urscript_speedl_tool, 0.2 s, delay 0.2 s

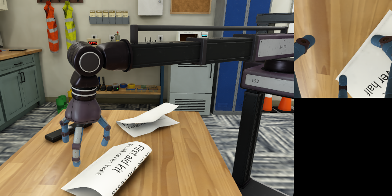R -175 314 525, -13 99 7, 88 14 -45, 108, tips 0 -62 147, 54 31 147, -54 31 147. Camera 1260, 0 31 95, 100 -1 0

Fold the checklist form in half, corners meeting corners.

speedl(in_tool([0.000, 0.006, 0.036, 0.00, 0.00, 0.00]), a=5)
rq_move(60)
set_thumb([0.000, 0.000, 0.000])
set_index([0.000, 0.000, 0.000])
set_middle([0.000, 0.000, 0.000])
